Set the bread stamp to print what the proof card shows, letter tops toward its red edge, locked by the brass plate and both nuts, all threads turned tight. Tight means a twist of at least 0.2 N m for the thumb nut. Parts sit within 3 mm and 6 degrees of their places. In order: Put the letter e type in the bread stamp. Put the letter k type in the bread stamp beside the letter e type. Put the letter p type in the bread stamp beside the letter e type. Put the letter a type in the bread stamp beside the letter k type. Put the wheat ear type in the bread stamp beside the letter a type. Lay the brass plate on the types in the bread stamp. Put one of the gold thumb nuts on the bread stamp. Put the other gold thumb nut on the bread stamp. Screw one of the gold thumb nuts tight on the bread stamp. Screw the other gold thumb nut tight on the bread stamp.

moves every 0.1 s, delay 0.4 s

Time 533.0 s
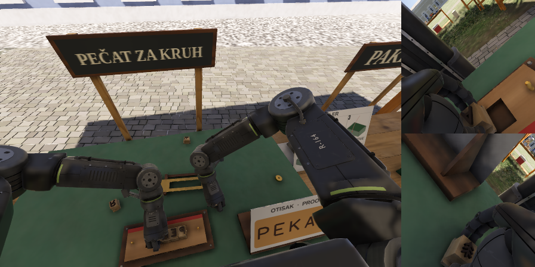C547 R515644301500600500545500411032t513517604i520561605m505562605r492534556l482533550e558554322 L466636270502599488480512597023t513479604i520443605m505443605r491465547l482465543e400562282

Rt500503500i500499500m500499500 L501504497t501487497i499507498m499507498r500499500
Rt501511498i499497499m500496498r500500498l500500498 L500503498502501500500t500496499i500502499m500502499r500499500
Rt501518495i499494498m500492497l501500498 Lt500501500i500499500m500499500r500501500
Rt501518495i499493498m500492497r500500497 Lt500501500i500499500r500501500
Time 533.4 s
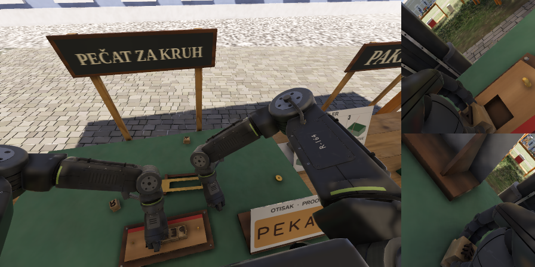C547 R515645301500600500544500410026t513519604i520557605m505557605r492534556l482533550e558554322 L466637271500600495480505598023t513479604i520443605m505443605r491465547l482465543e400562283

Rt501517495i499491498m499491497l501501498 Lt500501500i500498500m500498500
Rm499490497r500500498l501500498 L501500499501499500500t500502500i500497500m500498500
Rr500500498 Lt500505500i500494500m500494500r500500501l500500501
R500499499m500491497r500500498l500500498 Lt500506500i500493500m500494500r500502502
